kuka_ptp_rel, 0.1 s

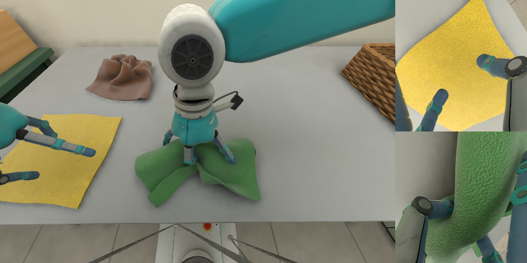R joints 67 14 -91 93 71 -75 -67, 297 2 48, -10 -3 -99, -95 31 9, 11, tips 0 -11 121, 82 0 119, 0 14 120, -75 0 122. L joints 26 66 -56 134 54 -85 72, 265 295 88, 0 1 -100, -100 -4 0, 50, tips 0 32 123, 96 0 108, 0 -32 123, -96 0 108. Torso joints 531. Base. Head 0 54. Camera 149 0 334, 58 0 -81, 0 -100 0

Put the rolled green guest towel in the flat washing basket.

R: PTP_REL {A1 0.57, A2 0.41, A3 0.33, A4 1.22, A5 -0.09, A6 -0.55, A7 0.83}
R: GRIP(0.0)
L: GRIP(49.8)
